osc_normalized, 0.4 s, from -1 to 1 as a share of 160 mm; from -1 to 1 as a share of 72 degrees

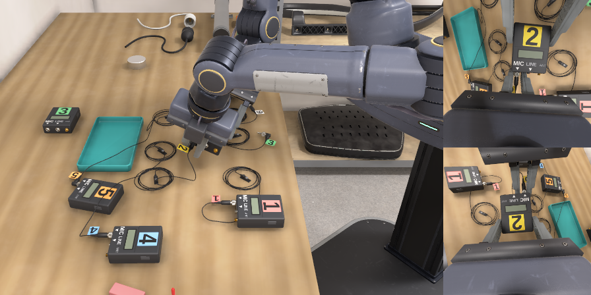R 481 -222 84, 65 18 -74, 59 -74 34, 64. L 554 -190 82, -1 -41 -91, -58 74 -33, 15. Camera 943 403 586, -50 -64 -58, -79 61 0

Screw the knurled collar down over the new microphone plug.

[0.001, 0.001, 0.000, 0.000, 0.000, 0.000, 0.02, 0.002, -0.001, 0.004, 0.000, 0.000, 0.000, 0.73]
